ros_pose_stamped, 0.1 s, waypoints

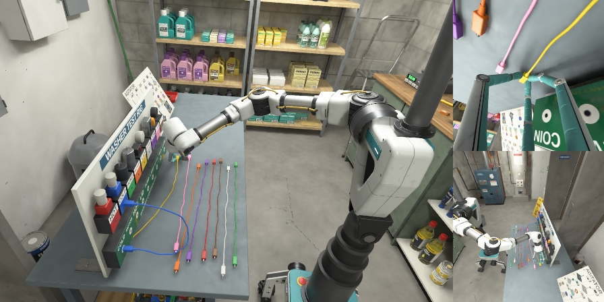R 758 -333 14, 19 -48 -85, 95 30 5, 5, tips 0 -20 198, 2 1 199, -4 1 200. Base. Camera 395 642 783, 10 -81 -57, -99 -16 6
pose: {position: {x: 0.7581, y: -0.3330, z: 0.0137}, orientation: {x: 0.574, y: 0.773, z: -0.141, w: 0.231}}
gripper: {position: 0.0053}
thumb: {thumb_x: 0.0000, thumb_y: -0.0200, thumb_z: 0.1979}
index: {index_x: 0.0024, index_y: 0.0008, index_z: 0.1993}
middle: {middle_x: -0.0044, middle_y: 0.0011, middle_z: 0.1997}
base: {forward: 0.0000, left: 0.0000, turn_left: 0.000}

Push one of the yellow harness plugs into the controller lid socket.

pose: {position: {x: 0.7409, y: -0.3460, z: 0.0622}, orientation: {x: 0.575, y: 0.772, z: -0.141, w: 0.231}}
gripper: {position: 0.0450}
thumb: {thumb_x: 0.0000, thumb_y: 0.0076, thumb_z: 0.1881}
index: {index_x: -0.0344, index_y: -0.0192, index_z: 0.1763}
middle: {middle_x: 0.0346, middle_y: -0.0199, middle_z: 0.1757}
base: {forward: -0.0002, left: 0.0001, turn_left: 0.000}
